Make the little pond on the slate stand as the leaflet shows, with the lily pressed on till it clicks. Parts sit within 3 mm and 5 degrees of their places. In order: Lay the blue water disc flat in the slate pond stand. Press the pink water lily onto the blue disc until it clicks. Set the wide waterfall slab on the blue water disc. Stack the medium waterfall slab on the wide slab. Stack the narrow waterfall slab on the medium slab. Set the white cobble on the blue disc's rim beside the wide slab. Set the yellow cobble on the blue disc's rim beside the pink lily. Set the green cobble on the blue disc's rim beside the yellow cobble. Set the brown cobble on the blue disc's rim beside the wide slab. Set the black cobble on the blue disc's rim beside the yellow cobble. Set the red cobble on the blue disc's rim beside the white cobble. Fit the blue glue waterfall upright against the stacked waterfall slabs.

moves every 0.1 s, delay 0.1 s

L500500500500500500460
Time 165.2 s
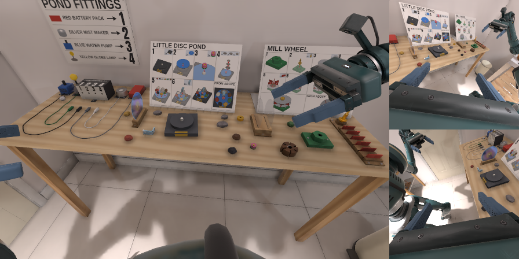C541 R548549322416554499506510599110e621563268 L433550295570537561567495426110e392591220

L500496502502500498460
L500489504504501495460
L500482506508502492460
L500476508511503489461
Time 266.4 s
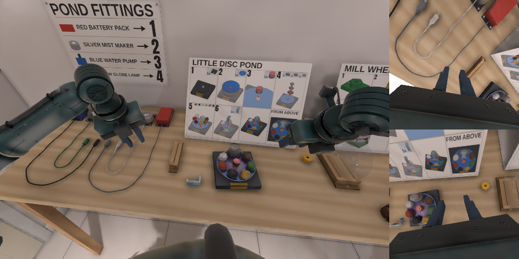C541 R574586331500587550600500501045e632536255 L461590336511597522589481541025e395567291

R526493501500505500500 L518509489491486493500
R513497501 L518509489490486493500
R505499501 L518508489490486493500
L518508490491486494500
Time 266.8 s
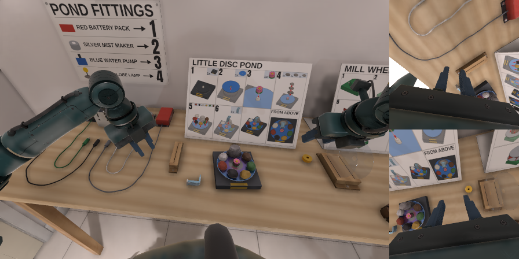C541 R586582332503587550600500494045e635536247 L470594331518598511576479562025e398570293

L518508490491486494500
L519509489491486493500
L519508489491486493500
L519508490491486493500
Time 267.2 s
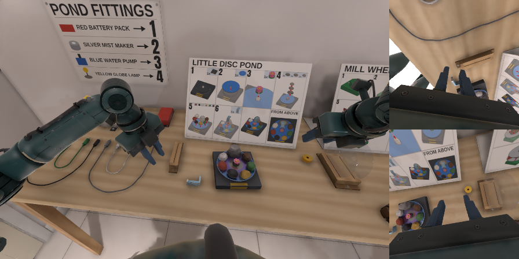C541 R586582332503587550600500494045e635536248 L477597327526597502559483579025e402574293

L519508490491486493500
L519509490491486493500
L518508490491486493500
L518507491491486494500
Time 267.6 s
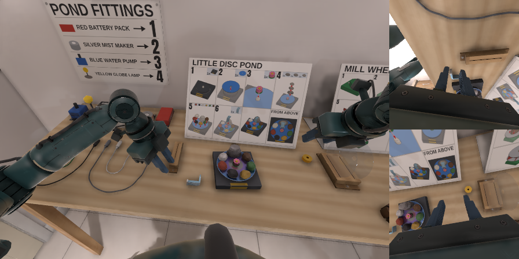C541 R586582332503587550600500494045e635536248 L486601322537593495539490592025e405580292

L517507491492488494500
L514506493494490495500
L509504495496493497500
L505502497498497498500
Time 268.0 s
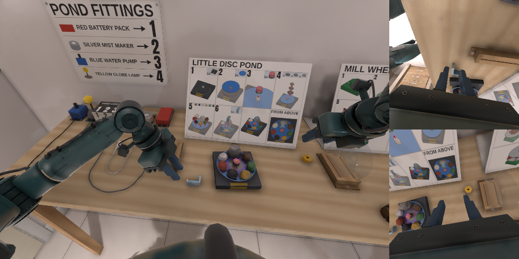C541 R586582332503587550600500494045e635536248 L493604318546589492520499598025e407585289

L501500499499499499500
hold
hold
hold
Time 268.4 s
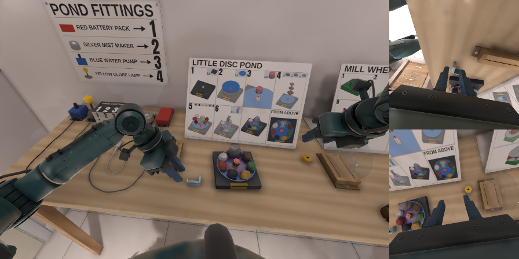C541 R586582332503587550600500494045e635536248 L494604318548587491517501599025e407586289

L504507499
L507513499
L508515498500499500500
L507514499
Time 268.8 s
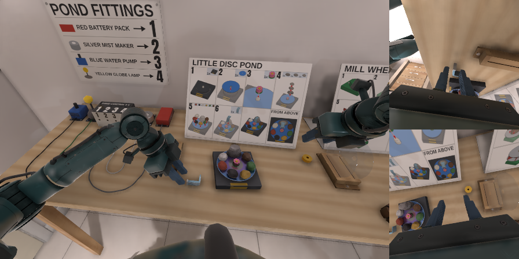C541 R586582332503587550600500494045e635536248 L496608317548587491517501599025e408587288

L506513498
L506511498
L504507499
hold
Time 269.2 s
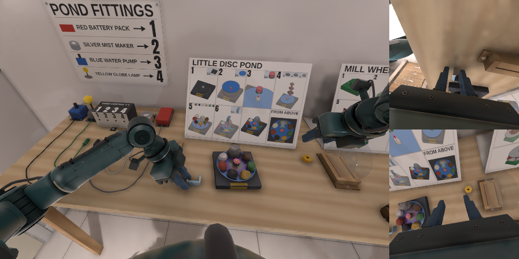C541 R586582332503587550600500494045e635536248 L499613316548587491516501599025e410589287

hold
L499499500500500500475
hold
L500500500
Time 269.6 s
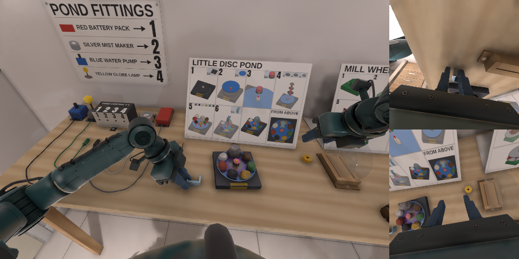C541 R586582332503587550600500494045e635536248 L499613317548587491516501599015e410589287

hold
hold
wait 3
R489501497500500504495 L500489500
R476503494499499508500 L499479500500499498500
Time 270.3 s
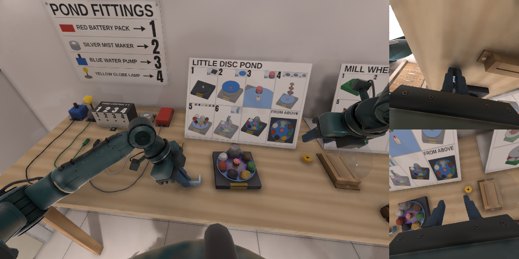C541 R586582332503587550600500494045e635536248 L499613317548587492516501599007e410589287

R464505491498498512500 L497479499500496493500
R455505489498497515500 L494485497498493488500
R450505487498496517500 L492490496498492485500
R450505487497496518500 L492494497498491484500
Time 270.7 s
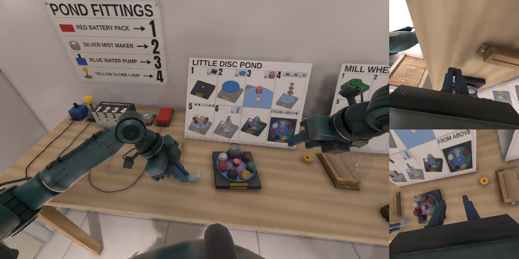C541 R572584328487587548598517496040e634537250 L497605316556582494511500599007e406588285

R450505487497497519500e496504510 L492495497498491485500
R450505487498497518500e496504512 L492495497498491485500
R449505487498497518500 L492495496498491485500
R450505487497496518500 L491495497498492485500
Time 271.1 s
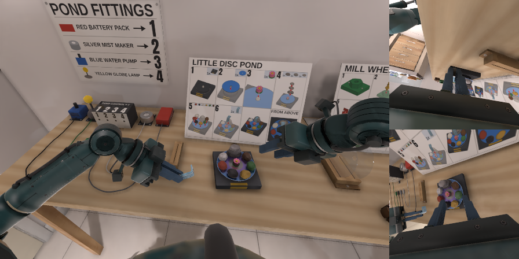C541 R549586322462582543590543499040e632539255 L494602314574567500498503600007e396590271

R451504487497496518500 L491495497498492485500e488502466
R451503487498497518500 L492496497499492486500
R450503487498497518500 L494497498499494489500
R451504487498497518500e486522519 L496498499499496493500
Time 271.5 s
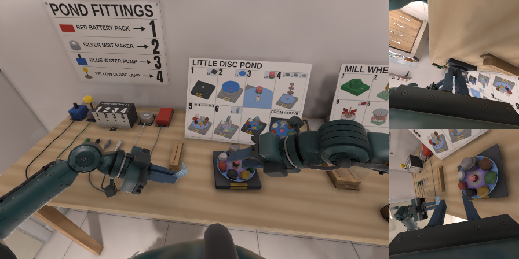C541 R527589317439570538575566501040e629546262 L490600313587549508486508599007e390590257

R452505489498497517500e483525520 L498499500
R456506492498497514500e481528519 L499499500500499499500
R466508498499498509500e481525516
R477509503500500504500e485519512
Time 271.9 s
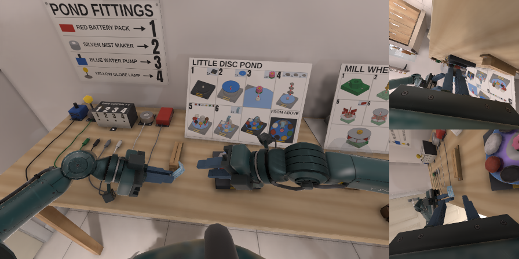C541 R506590312422554532557582502040e621556271 L489599313590543511483510598007e389590253

R489506503
R497502501500500500500
hold
hold
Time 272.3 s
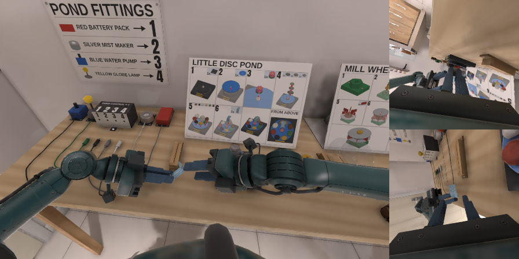C541 R500593312420551532554584502040e617561275 L489599313590543512483510598007e389590253

hold
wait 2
R494503503499500500494
R488507505499499501500
R486508505499499501500
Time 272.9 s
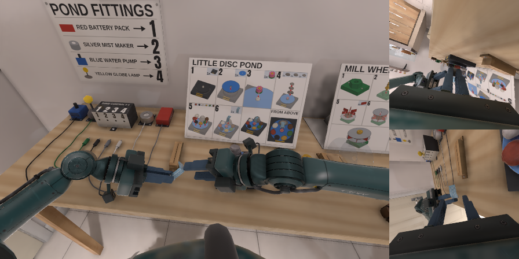C541 R499593313420551532554584501040e616562276 L489599313590543512483510598007e389590253

R487508505
R487507505
R489507504
R494504503
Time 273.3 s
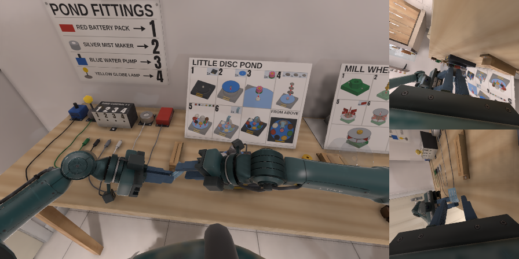C541 R493597315419551531553585501034e610566279 L489599313590543512483510598007e389590253

hold
hold
R500500500500500500466
hold
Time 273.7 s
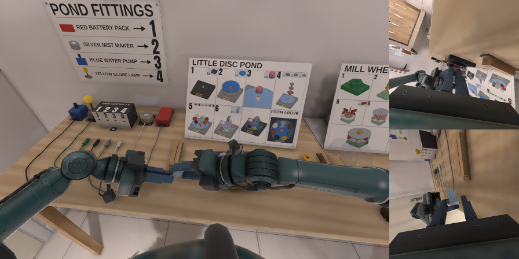C541 R491598316419551531553584501034e609567280 L489599313590543511483510598007e389590253

hold
hold
hold
hold
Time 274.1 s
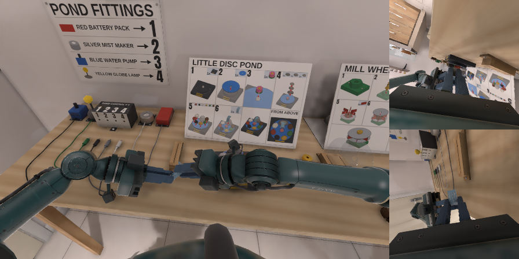C541 R491598316419551531553584501017e609567280 L489599313590543512483510598007e389590253

L500500500500500500517
hold
hold
hold
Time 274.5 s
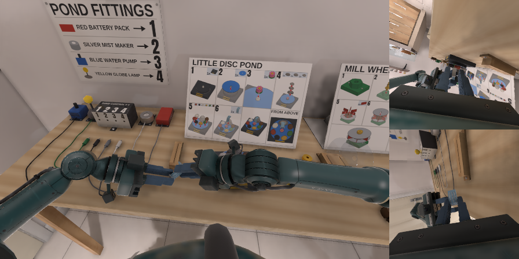C541 R491598316419551531553584501017e609567280 L489599313590543512483510598024e389590253

hold
hold
L495498499
L487493498
L475489498
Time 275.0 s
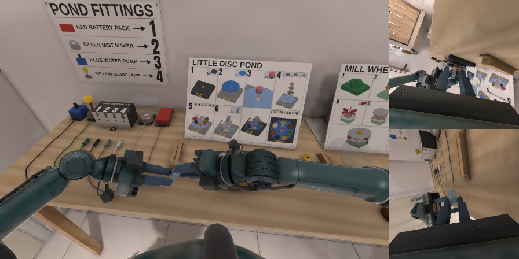C541 R491598316419551531553585501017e609567280 L487599312590543512483510598024e388590252

L465485498
R501494500 L460484500500500500516
R502482500500500499500e502485505 L459485503
R506480502501501495500 L463488504
